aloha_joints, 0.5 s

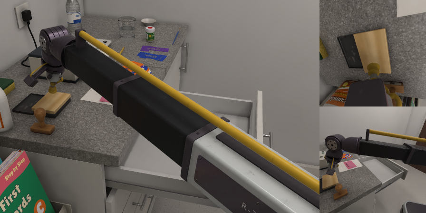R joints -10 95 192 192 0 -74 55, 963 169 939, 35 6 -94, -65 -70 -29, 40. Torso joints 548. Camera 3 389 1459, 72 -45 -52, -52 -85 2
[-0.183, 1.653, 0.192, 0.192, -0.003, -1.293, 0.968, 1.00, 0.548]

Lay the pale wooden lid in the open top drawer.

[-0.185, 1.626, 0.225, 0.225, -0.005, -1.546, 0.968, 0.00, 0.548]
